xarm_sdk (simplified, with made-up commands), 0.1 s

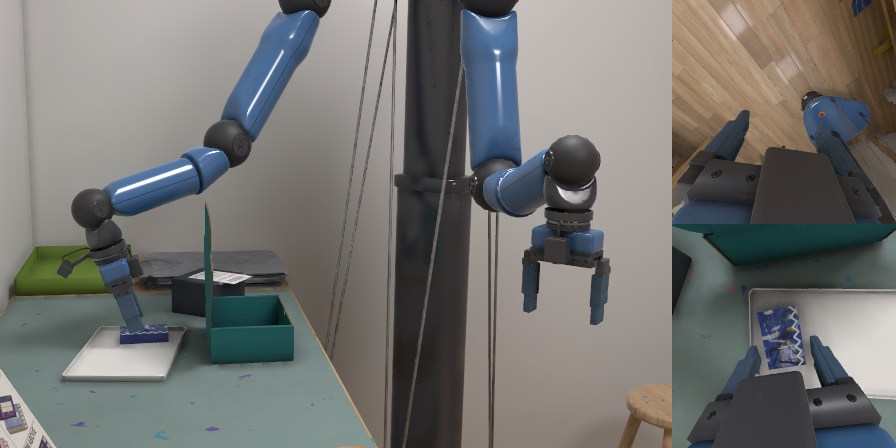R 521 -268 44, -24 20 -95, 65 76 -1, 71. L 363 508 167, 0 0 -100, 0 -100 0, 94. Base. Camera 1619 1006 527, -79 -58 -18, -59 80 2
right.set_servo_cartesian([521.0, -267.8, 44.1, -179.7, -18.3, 139.6])
right.set_gripper_position(645)
left.set_servo_cartesian([362.6, 507.5, 167.3, -180.0, 0.0, 0.0])
left.set_gripper_position(850)
base.move(0.0, 0.0, 0.0)

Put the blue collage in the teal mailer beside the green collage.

right.set_servo_cartesian([522.2, -268.1, 28.4, -179.7, -18.1, 139.6])
left.set_servo_cartesian([362.8, 507.6, 167.1, -180.0, 0.0, 0.0])
base.move(-0.2, 0.0, 0.0)
